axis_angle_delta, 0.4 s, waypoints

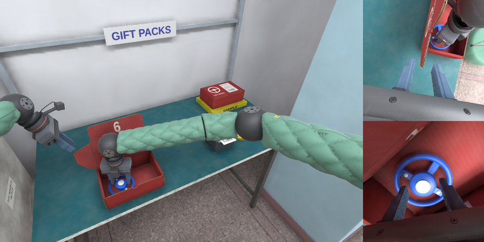R 741 367 37, 0 0 -100, -29 -96 0, 55. L 796 511 237, 5 -43 -90, -99 -16 2, 30. Base. Camera 148 303 773, 75 -26 -61, -32 -95 1

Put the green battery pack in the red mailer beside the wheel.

right position: 0.1 -4.3 8.2; rotation: -0.04 -0.48 0.87 2.2
left position: 0.0 0.0 0.0
base: 0.0 0.0 0.0
